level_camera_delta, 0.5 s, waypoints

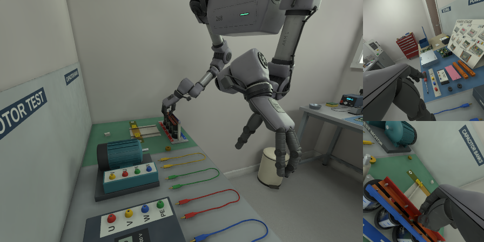R -76 389 1019, -10 97 23, -92 0 -40, 0, tips 15 41 123, 21 53 125, 5 53 124, -12 43 56, -28 40 51. L 185 224 331, -16 98 -11, -52 1 85, 96, tips 15 12 123, 26 -105 124, 5 -106 125, -16 -106 122, -40 -102 103. Base. Camera 499, 1 39 92, 100 -2 0

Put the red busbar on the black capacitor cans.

R500483500t505530485i499484492m500487493r500500500l500500500 L500500500 B500500500
